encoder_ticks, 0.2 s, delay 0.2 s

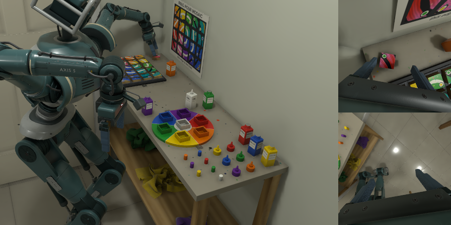R joints 1 130 6 102 131 -88 13, 361 -411 301, 0 0 -100, 0 -100 0, 110. L joints 51 106 -90 47 146 -61 115, 184 808 63, 37 4 -93, 14 -99 1, 93. Torso joints 328. Base. Camera 661 -1218 923, -15 84 -53, 97 22 7
2064,3531,2116,3209,3538,1046,2196,110,2633,3252,1021,2586,3705,1359,3355,93,328,0,0,2048

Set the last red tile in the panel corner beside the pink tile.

2064,3531,2115,3210,3537,1047,2196,110,2657,3253,999,2597,3703,1388,3380,93,328,0,0,2048
